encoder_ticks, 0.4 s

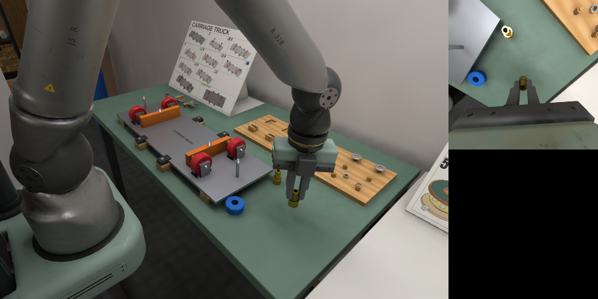R joints 49 21 20 118 -10 43 -68, 411 -227 39, 0 0 -100, 72 -69 0, 14. Torso joints 476. Base. Camera 27 -465 423, 53 65 -55, 78 -62 1
2602,2286,2277,3390,1930,2532,1270,14,476,0,0,2048

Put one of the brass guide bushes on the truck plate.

2549,2159,2321,3469,1988,2575,1332,7,476,0,0,2048
